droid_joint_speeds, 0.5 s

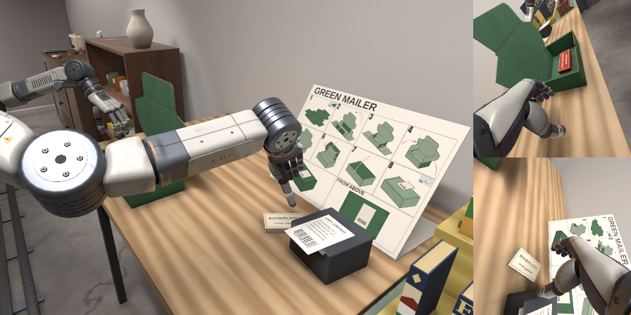R joints 53 46 -31 51 79 -64 -73, 689 -487 910, 25 -21 -94, 63 78 0, 86, tips 15 -3 124, 21 98 126, 4 98 125, -13 98 122, -27 97 106. L joints 33 39 -33 102 73 -73 -33, 519 147 890, 2 -7 -100, -36 93 -7, 70, tips 15 -4 125, 21 -89 126, 4 -90 125, -13 -90 122, -27 -89 109. Torso joints 714. Base. Camera 209 -900 1293, 56 70 -44, 78 -63 0

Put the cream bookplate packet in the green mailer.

[-0.09, -0.14, 0.04, -0.26, 0.03, 0.17, -0.25, 0.24, 0.000, 0.006, 0.001, 0.000, -0.012, 0.000, 0.000, -0.011, 0.000, 0.000, -0.013, 0.000, 0.000, -0.010, 0.005, 0.00, 0.00, 0.00, 0.00, 0.00, 0.00, 0.00, 0.27, 0.000, 0.000, 0.000, 0.000, 0.000, 0.000, 0.000, 0.000, 0.000, 0.000, 0.000, 0.000, 0.000, 0.000, 0.000, 0.000, 0.000, 0.000, 0.000]
